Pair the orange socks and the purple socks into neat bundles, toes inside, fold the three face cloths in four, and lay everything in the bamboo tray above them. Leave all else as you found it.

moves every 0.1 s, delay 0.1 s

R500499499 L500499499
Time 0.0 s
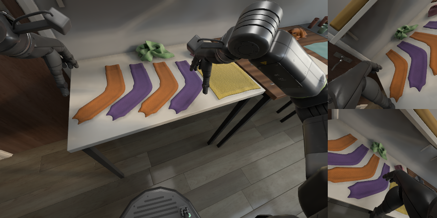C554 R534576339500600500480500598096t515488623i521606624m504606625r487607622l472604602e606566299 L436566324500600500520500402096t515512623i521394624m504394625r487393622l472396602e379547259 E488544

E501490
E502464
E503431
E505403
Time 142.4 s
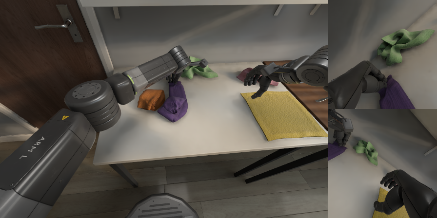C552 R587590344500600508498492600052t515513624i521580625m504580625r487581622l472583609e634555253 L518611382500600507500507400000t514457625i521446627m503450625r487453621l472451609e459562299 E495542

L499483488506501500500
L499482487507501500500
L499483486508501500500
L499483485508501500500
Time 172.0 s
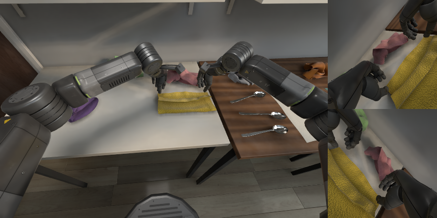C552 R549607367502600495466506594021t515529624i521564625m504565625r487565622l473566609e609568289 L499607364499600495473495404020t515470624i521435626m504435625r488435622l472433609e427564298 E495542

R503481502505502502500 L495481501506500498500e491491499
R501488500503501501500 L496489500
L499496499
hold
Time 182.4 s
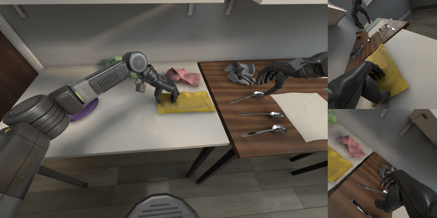C552 R596585343499600507491493599040t515519624i521574625m504574625r487575622l472576610e636553248 L505613349505600501400505491042t515482625i521425626m504425626r487425622l473422609e424572296 E495542

L500504499m500506500
L501504499i500508500m500506500r500506500l500504500
L502503499t500495500i500509499m500506500r500506500l500504500
L502503499t500495500i500509499m500506500r500506500l500505500
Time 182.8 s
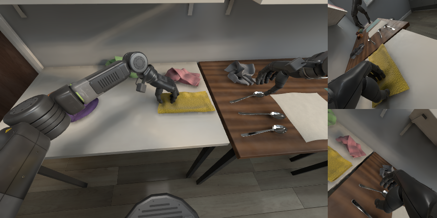C552 R596585343499600507491493599040t515519624i521574625m504574625r487575622l472576610e636553248 L506613349505600501400505491031t515478625i521433626m504432626r487432622l473427609e424572296 E495542

Lt500494499i500508499m500506499r500506500
L501504499t500494500i500506500m500506500r500506500l500505500
L502503499t500494500i500506500m500505500r500506500l500505500
L502503498i500506500m500504500r500506500l500505500
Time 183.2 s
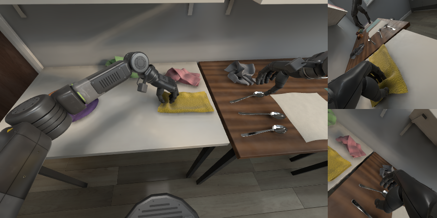C552 R596585343499600507491493599040t515519624i521574625m504574625r487575622l472576610e636553248 L507613350505600501401505491017t514472625i521441626m504439625r487440622l473433609e425572296 E495542

L502504498t501494500i500507500m500505500r500506500l500505500
Lt501493499i500507499m500505500r500506500l500505500
L501504499t501492499i500508499m500505500r500506499l500505500
L502504499t501497499i500508498m500505500r500506499l500505500
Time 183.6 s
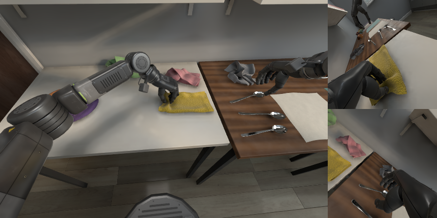C552 R596585343499600507491493599040t515519624i521574625m504574625r487575622l472576610e636553248 L508613350505600501401505491011t514471625i521446626m504444626r487447622l473440609e426572297 E495542

L502503499i500503499m500506500r500506500l500505500
L502504499m500506500l500505500
L501504499m500506499l500506500
Lt501488498i499504499m500502499l500507500
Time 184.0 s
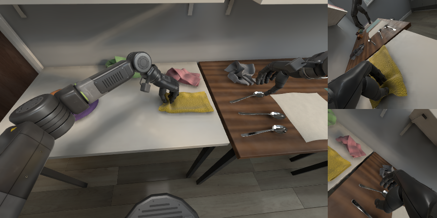C552 R596585343499600507491493599040t515519624i521574625m504574625r487575622l472576610e636553248 L509613350505600501400505492010t514474625i521449626m504449626r487453622l472446609e427572297 E495542

L500503499t502477494i499510497m500504497
Lt504466488i498516493m501507495
Lt505464486i498518492m501510495
hold
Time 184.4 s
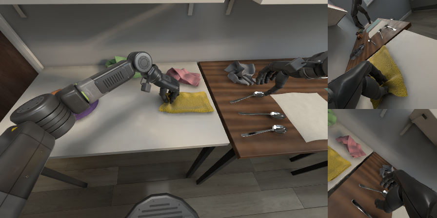C552 R596585343499600507491493599040t515519624i521574625m504574625r487575622l472576610e636553248 L510613350505600501401505491004t515469625i524451625m504449625r487453622l472451609e427572297 E495542

L499503498
Lt504466486i496518492m501511495
hold
Lt505465486
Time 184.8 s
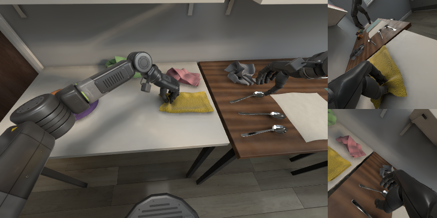C552 R596585343499600507491493599040t515519624i521574625m504574625r487575622l472576610e636553248 L510613350505600501401505491004t514469625i522451625m505450626r487453622l472451609e427572297 E495542

L500499498501501501500
L501494498502501502500
L503489498503500503500i497518491
L504486498503500504500m500511494
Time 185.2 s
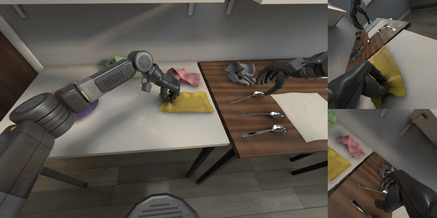C552 R596585343499600507491493599040t515519624i521574625m504574625r487575622l472576610e636553247 L510611349503600503400503492003t514468625i522450626m505449626r487453622l472451609e427570297 E495542

L505483498504500504500
L507483499504500504500
L508484499504500504500
L509487499504500505500
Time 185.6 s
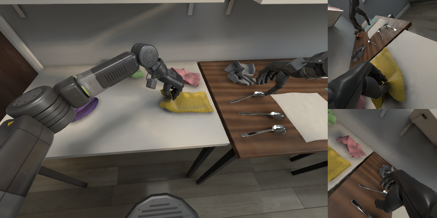C552 R596585343499600507491493599040t515519624i521574625m504574625r487575622l472576610e636553247 L513605349497600508400498492003t514468625i522450626m502450626r487453622l472451609e429565299 E495542

L510487499504500505500
L512488499504501504500
L514489499503501504500
L515491499503500504500
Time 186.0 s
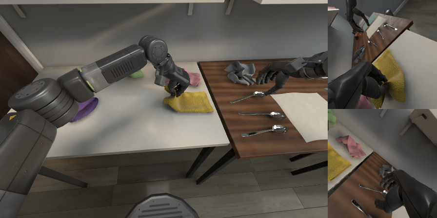C552 R596585343499600507491493599040t515519624i521574625m504574625r487575622l472576610e636553247 L517601349491599513401492493003t514468625i522450626m502450626r487453622l472451609e434561300 E495542

L515492500503500504500
L514493500503500504500
L513494500502500503500
L511495500502500503500
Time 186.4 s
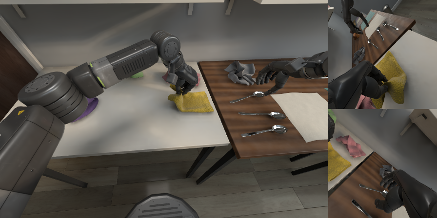C552 R596585343499600507491493599040t515519624i521574625m504574625r487575622l472576610e636553247 L523599350486598516401487492003t514468625i522450626m502450626r487453622l472451609e441558301 E495542

L507497499
L503498499
hold
hold
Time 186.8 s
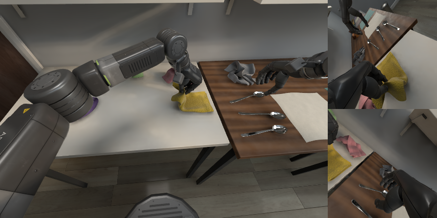C552 R596585343499600507491493599040t515519624i521574625m504574625r487575622l472576610e636553247 L525598350484597517401485492003t514468625i522450626m502450626r487453622l472451609e444557301 E495542

hold
hold
L503500499500500501500e506493501
L508500500501500502500e512489501
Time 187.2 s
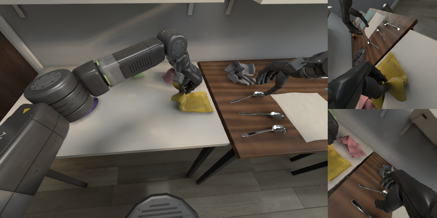C552 R596585343499600507491493599040t515519624i521574625m504574625r487575622l472576610e636553247 L525598350484597517401485492003t514468625i522450626m502450626r487453622l472451609e444556301 E495542

L512500500501500503500e518488500
L514501500501500503500e521491499
L514503500501500503500
L515505500501500504500
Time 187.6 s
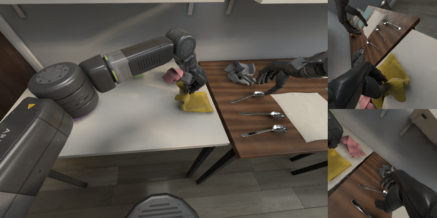C552 R596585343499600507491493599040t515519624i521574625m504574625r487575622l472576610e636553247 L531599351480596518402481492003t514468625i522450626m502450626r487453622l472451609e451552301 E495542

L515505500501500504500
L514506500501500503500
L513507500501500502500
L512508500500500502500
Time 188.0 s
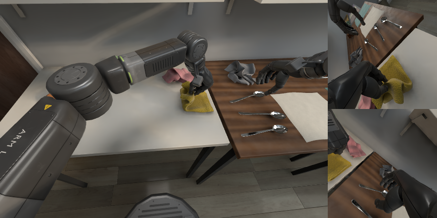C552 R596585343499600507491493599040t515519624i521574625m504574625r487575622l472576610e636553247 L536602351476595519403477492003t514468625i522450625m502450626r487453622l472451609e459552300 E495542

L511509500500500502500
L510510499
L508509499501500501500
L505508500
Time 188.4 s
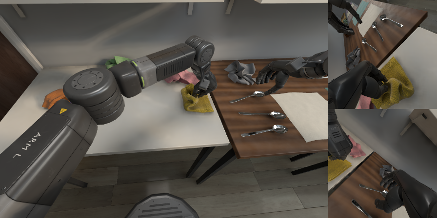C552 R596585343499600507491493599040t515519624i521574625m504574625r487575622l472576610e636553247 L540606351474595519403475492003t514468625i522450625m502450626r487453622l472451609e466554298 E495542

L503504499500501501500
L500501499
hold
L499499499
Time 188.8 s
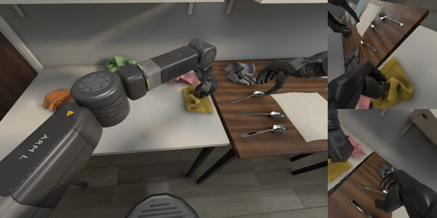C552 R596585343499600507491493599040t515519624i521574625m504574625r487575622l472576610e636553247 L541607352473594519404474493003t514468625i522450625m502450626r487453622l472451609e468555298 E495542

hold
L501499499500499499500t504469488i497516493m502508496r500499500l500498500
L504499499500499496500t502482494i498503498m502499498r500493500l499494500
L507499498499499494500t501497498i499491499m501490499r499482502l499488500
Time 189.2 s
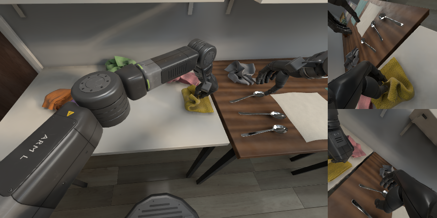C552 R596585343499600507491493599040t515519624i521574625m504574625r487575622l472576610e636553247 L542608352475595519403476492004t514468625i521449626m503449626r487451622l472449609e468555298 E495542

L507499498499499494500t501503499i500487499m501488499r500487500l500487500
L508499498500500494500t501505500i500488499m501489499
L508499499500500493500t501505500i500491499m501492499r501496498l500493500
L509499499500500493500i500497500m500498500l501496500
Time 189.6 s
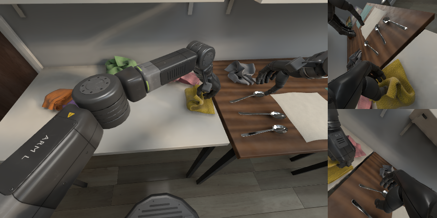C552 R596585343499600507491493599040t515519624i521574625m504574625r487575622l472576610e636553247 L546608352483597518402484492021t515471624i521434625m504435625r487438622l472436609e468557298 E495542

L509498499500500493500t500501500i500501500
L510498499500500493500t500495499i500500501m500500501r500501500l501501500
L510498499500500492500t501488498i500503500m500501500
L510499499500500493500t500499500i500499500m501500500r500501500l500501500e502502498
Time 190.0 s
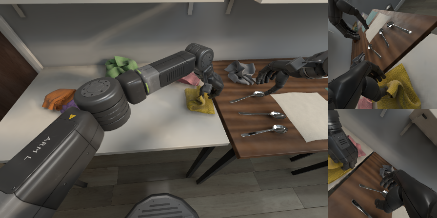C552 R596585343499600507491493599040t515519624i521574625m504574625r487575622l472576610e636553247 L551608352492598517401494492018t515467623i521434625m504434625r488436621l473435609e468560297 E495542

L509499499500500493500t500497499i500503499m500502499r500503500l500503500e502501499
L506498499500500494500t499506501i500501500m500501500r500498500l500498500
L503499499500500495500t500504501e498501500
L501497498500500496500i500499501e496499501
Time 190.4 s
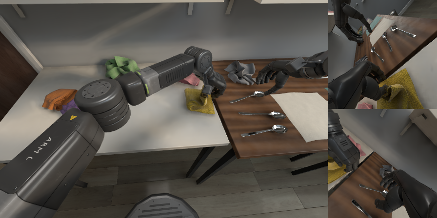C552 R596585343499600507491493599040t515519624i521574625m504574625r487575622l472576610e636553247 L554608352501599517400502492018t515469624i521436625m504436625r488436621l473434609e467560298 E495542

L499493498501500496500t500502501e494498502
L498488497500500496500
L498484497500500497500
L497480496500500498500
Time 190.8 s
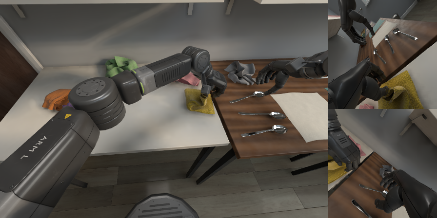C552 R596585343499600507491493599040t515519624i521574625m504574625r487575622l472576610e636553247 L554604351505598517401507492020t515471625i521435626m504436625r488435621l473433609e464559299 E495542

L496477496501500498500
L496480496
L498489497
L499496498
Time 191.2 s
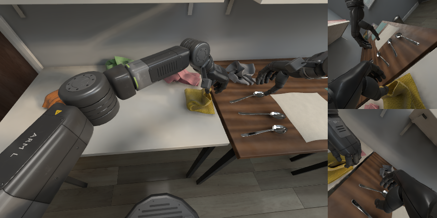C552 R596585343499600507491493599040t515519624i521574625m504574625r487575622l472576610e636553247 L553598350507598518401509492020t515471625i521435626m504436625r488435621l473433609e461556299 E495542

hold
hold
hold
hold
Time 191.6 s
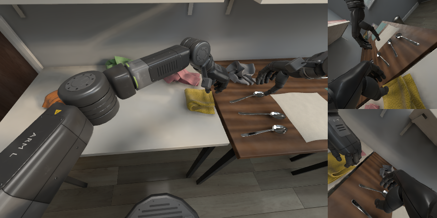C552 R596585343499600507491493599040t515519624i521574625m504574625r487575622l472576610e636553247 L553598350507598518401509492020t515471625i521435626m504436625r488435621l473433609e461556299 E495542

hold
R498499498501501500500t500502500i500498500m500498500r500498500l500499500 L491497498499497500500t500503500i500498500m500498500r500498500l500498500
R497499497t500505500m500499500l500498500 L484495497498493500500t500508500i500493500m500492500r500492500l500492500
R495500496502500500500t500502500m500498500l500499500 L477493497498491500500i500493500
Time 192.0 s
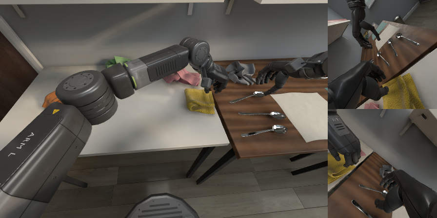C552 R595585342499600508492492599037t515521624i521573625m504573625r487573622l472576610e636553247 L550597350506598517401508487026t515474625i521433626m504433625r488432621l473430609e457556300 E495542

R494500496t500505500i500497500 L475492497498491500500e474490503
R494501496502500500500t500499500i500499500 L473492497498490500500e472488502
R493500496502500500500i500501500 L472492497498489500500
R492501496503500500500 L470492497497488500500
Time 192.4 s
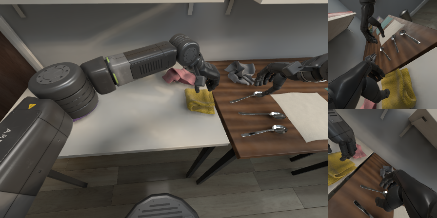C552 R594586341499599510492490599034t515523624i521571625m504572625r487573622l472575610e636553246 L541595349504599515404508474036t515478624i521428626m504428625r488427621l473425609e446552301 E495542

R491501496503500500500i500501500 L468492497497487500500
R490502495503500500500 L466491497497487500500
R490502495503500500500 L466492497498486500500
R489502496503501500500 L465493498498486500500e471488495
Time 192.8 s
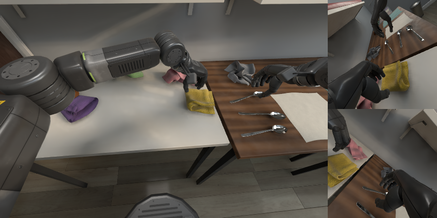C552 R590587340499599514492486599036t515522624i521572625m504572625r487573622l472575610e637553244 L528592348502599512410507457036t515478625i521428626m504428625r488427621l473425609e434548300 E495542

R488502496504501500500 L464494498498486500500e472488494
R486503496504500501500 L463495499497486500500e472490493
R485503496504500501500 L463496500498486500500
R485503496504500500500 L463498501498485499500
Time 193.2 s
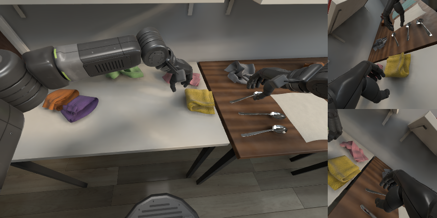C552 R586588339498598519493480598036t515522624i521572625m504572625r487573622l472575610e637553244 L514590348500600509420506440036t515478625i521428626m504428625r488427621l473425609e422544298 E495542

R484503496504500500500 L464497501498485499500
R483504496504500500500 L463498501498485499500
R482505497504500501500 L463498501499485499500
R481505497505500501500 L464500501499485499500e477495489
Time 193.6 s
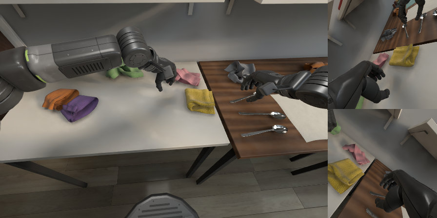C552 R579590339498597525493475597036t515522624i521572625m504572625r487573622l472575610e636554245 L500590349500600507434505425036t515478625i521428626m504428625r488427621l473425609e412543294 E495542

R479505497505500500500 L465499502499486499500e481494490
R479505497505500500500 L466499502499486500500e480497489
R478505497504500500500 L466498502499485499500e482501490
R478505497504500501500 L467499501499486499500e483500490
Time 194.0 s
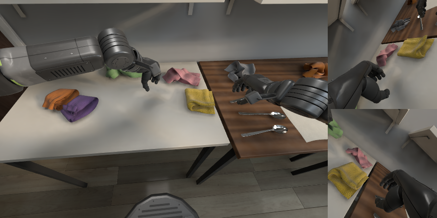C552 R572593338498595531493469595036t515522624i521572625m504572625r487573622l472575610e636556249 L487590350500600506450505413036t515478625i521428626m504428625r488427621l473425609e404542289 E495542

R477506497504500501500 L467499501499486499500
R477506498505500500500 L469499501500486499500
R478506498505500500500 L471499501500487499500
R478505498504500500500 L472499501500487500500
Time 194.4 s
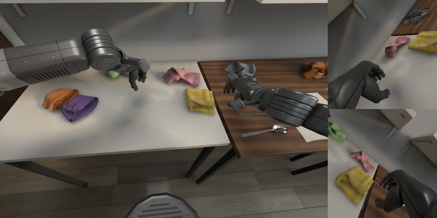C552 R563595338497593537493463593036t515522624i521572625m504572625r487573622l472575610e634561255 L475590351501600505468505406036t515478625i521428626m504428625r488427621l473425609e397542285 E495542

R479506498504500500500e492510517 L473499501500488500500
R480505499504500500500 L476499501500489499500
R481504499504500500500 L478499500500490499500
R486503499 L483500500500492500500
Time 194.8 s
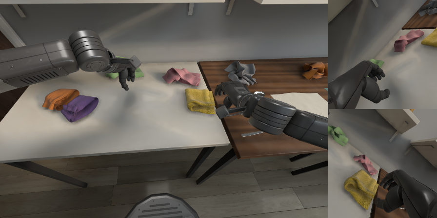C552 R555598338497591542493458591036t515522624i521572625m504572625r487573622l472575610e631565261 L465590351501600505483505402036t515478625i521428626m504428625r488427621l473425609e393543282 E495542

R489502499502500500500 L488499500500494500500
R489500499502499500500e493522505 L491499500500496500500
R491501499e489541499 L492498499500496500500
R496501499e490540494 L494499499
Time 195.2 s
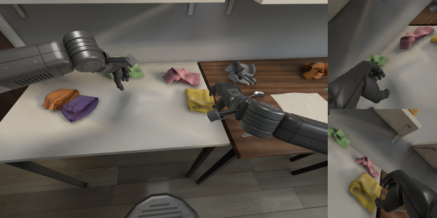C552 R551598338497590544492456590036t515522624i521572625m504572625r487573622l472575610e628574264 L461590352500600505490505401036t515478625i521428626m504428625r488427621l473425609e392543280 E495542

R501501499500501500500e495522495
hold
R500499499
hold
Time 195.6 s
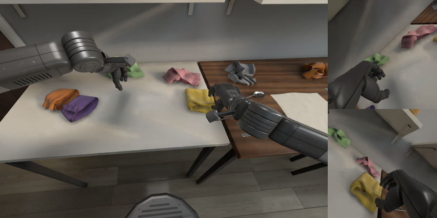C552 R551599338497590543493456590036t515522624i521572625m504572625r487573622l472575610e626579262 L461590352500600505491505401036t515478625i521428626m504428625r488427621l473425609e391543280 E495542

hold
hold
hold
R500499499 L500499499
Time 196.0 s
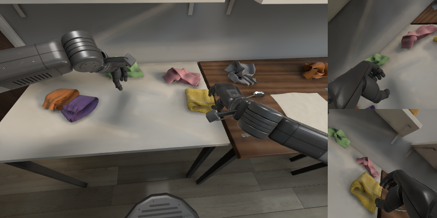C552 R551599338497590543493456590036t515522624i521572625m504572625r487573622l472575610e626579262 L461590352500600505491505401036t515478625i521428626m504428625r488427621l473425609e391543280 E495542

hold
hold
R499502500499500500500
R498506502
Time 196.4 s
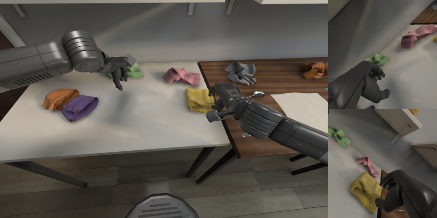C552 R551599338497590543493457590036t515522624i521572625m504572625r487573622l472575610e626579262 L461590352500600505491505401036t515478625i521428626m504428625r488427621l473425609e392543280 E495542

R498509503498500500500
R498510504497500500500 L500499499
R498510505497500500500
R497510505497500500500
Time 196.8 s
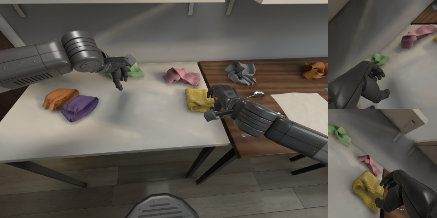C552 R551604340497592540493460591036t515522624i521572625m504572625r487573622l472575610e625581263 L461590352500600505491505401036t515478625i521428626m504428625r488427621l473425609e392543280 E495542

R497510505497499500500
R498509505497499499500
R499508504497500499500
R499507503497500500500
